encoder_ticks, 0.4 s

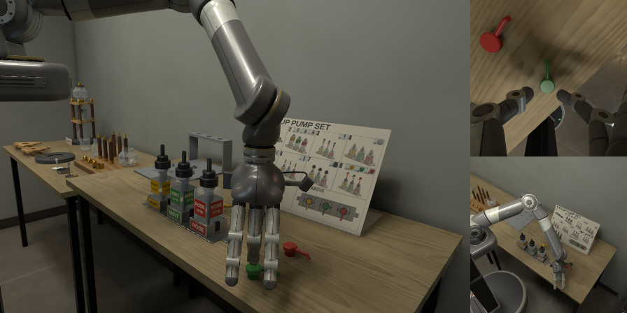R joints 15 73 -46 94 54 52 22, 426 -436 62, -2 -4 -100, -63 -78 4, 38, tips 0 -37 175, 30 123 158, 0 24 175, -30 121 160. Torso joints 925. Base. Camera 88 -882 381, 52 82 -23, 85 -53 3
2224,2876,1528,3115,2667,2639,2300,38,0,-37,175,30,123,158,0,24,175,-30,121,160,925,0,0,2048

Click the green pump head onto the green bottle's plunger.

2229,2893,1540,3104,2681,2626,2297,47,0,-36,176,30,124,158,0,35,178,-30,125,157,924,0,0,2048
